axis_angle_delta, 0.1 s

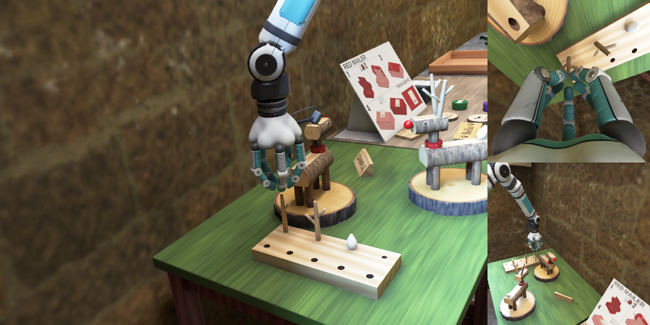R 551 296 150, 1 0 -100, -13 99 0, 18, tips 0 -17 147, 16 -6 147, 10 14 147, -10 14 146, -17 -6 146. Base. Camera 32 999 544, 61 -70 -36, -78 -61 -13

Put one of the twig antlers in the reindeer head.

position: 0.0 0.0 -0.4; rotation: -0.13 0.80 0.59 1.0; gripper: 1.8; thumb: 0.0 0.0 0.0; index: 0.0 0.0 0.0; middle: 0.0 0.1 0.0; ring: 0.0 0.0 0.0; little: 0.0 0.0 0.0
base: 0.0 0.0 0.0
